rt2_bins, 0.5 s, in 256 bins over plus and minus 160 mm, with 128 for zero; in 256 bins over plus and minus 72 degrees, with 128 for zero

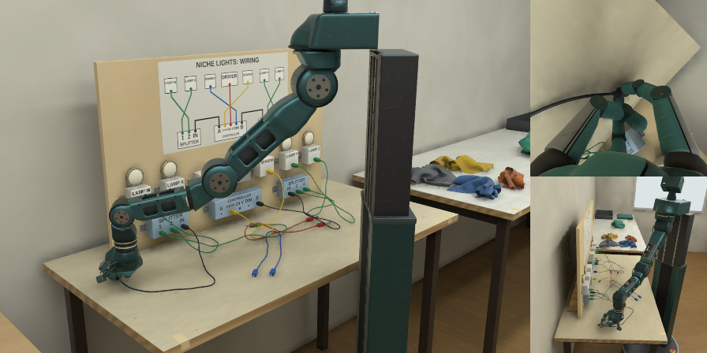R 625 4 11, 36 -53 -77, 44 -63 64, 21, tips 0 29 105, 12 7 149, -12 7 149. Base. Camera 151 1479 735, 4 -96 -28, -100 -4 -1

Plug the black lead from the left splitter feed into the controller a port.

0 86 125 170 120 124 130 245 128 128 128 128 128 128 128 128 128 128 128 128
